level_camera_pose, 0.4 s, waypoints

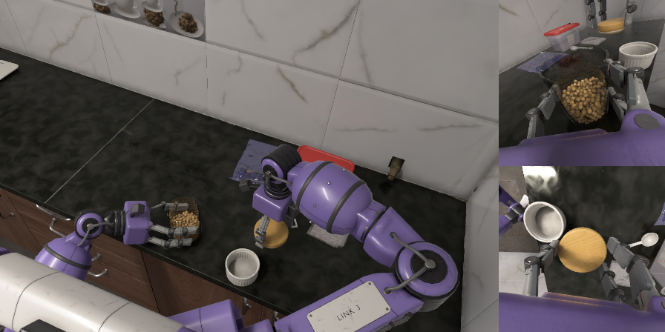R 98 830 557, 0 100 0, 56 0 83, 85. L -135 885 613, 92 29 27, 28 0 -96, 88. Camera 942, 4 73 68, 100 -5 0
R524707389500600500556500583085 L466721403592529527528500404088

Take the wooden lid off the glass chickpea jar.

R547719384500600500581500559070 L466721403592529527528500404070
